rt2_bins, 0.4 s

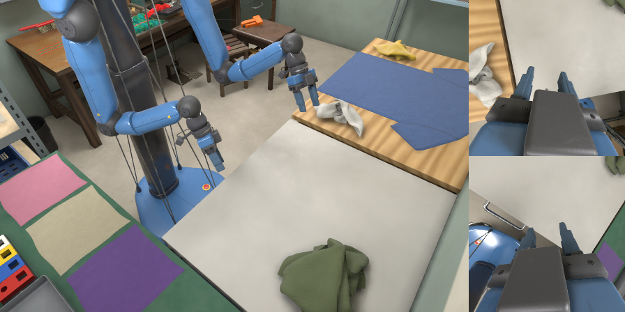R 436 -96 267, 50 -2 -87, 64 -67 38, 50. L 584 252 365, 52 -18 -84, -37 -93 -4, 50. Base. Camera 928 -618 1047, -44 54 -72, 80 60 -3

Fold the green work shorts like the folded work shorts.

0 156 105 149 151 134 89 120 137 91 119 130 139 111 118 128 128 128
